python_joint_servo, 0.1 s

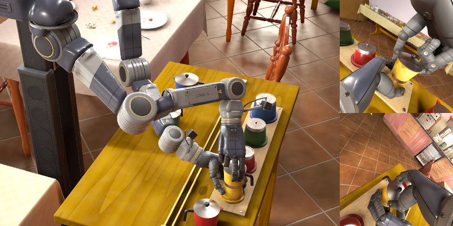R joints 8 62 -76 57 26 -100 113, 590 -139 112, -1 0 -100, 37 -93 -1, 56, tips 16 11 124, 24 83 125, 6 83 125, -10 43 56, -22 42 51. L joints -51 30 10 40 -84 -39 167, 587 -140 41, 64 -60 -48, -68 -73 0, 57, tips 16 -11 124, 24 -80 125, 6 -85 125, -10 -42 56, -22 -41 51. Torso joints 644. Base. Camera 825 -1300 1159, -29 76 -59, 93 36 0
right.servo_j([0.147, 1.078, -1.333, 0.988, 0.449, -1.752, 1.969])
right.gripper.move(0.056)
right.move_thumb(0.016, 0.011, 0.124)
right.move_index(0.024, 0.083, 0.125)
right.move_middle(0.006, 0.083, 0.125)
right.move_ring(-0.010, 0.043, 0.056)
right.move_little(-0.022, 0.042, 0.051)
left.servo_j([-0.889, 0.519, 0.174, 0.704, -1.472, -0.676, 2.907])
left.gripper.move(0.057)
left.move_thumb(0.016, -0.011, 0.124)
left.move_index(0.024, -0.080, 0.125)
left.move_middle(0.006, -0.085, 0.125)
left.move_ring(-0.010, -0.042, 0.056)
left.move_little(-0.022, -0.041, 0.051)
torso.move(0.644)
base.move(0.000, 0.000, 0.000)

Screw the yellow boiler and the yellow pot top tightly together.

right.servo_j([0.319, 1.066, -1.460, 1.216, 0.424, -1.589, 1.726])
right.gripper.move(0.042)
right.move_thumb(0.020, 0.056, 0.111)
right.move_index(0.021, 0.058, 0.121)
right.move_middle(0.006, 0.060, 0.119)
right.move_little(-0.021, 0.042, 0.052)
left.servo_j([-0.890, 0.519, 0.175, 0.708, -1.470, -0.677, 2.903])
left.gripper.move(0.073)
left.move_thumb(0.015, -0.006, 0.124)
left.move_index(0.023, -0.088, 0.125)
left.move_middle(0.006, -0.091, 0.125)
left.move_ring(-0.010, -0.041, 0.063)
left.move_little(-0.021, -0.040, 0.055)
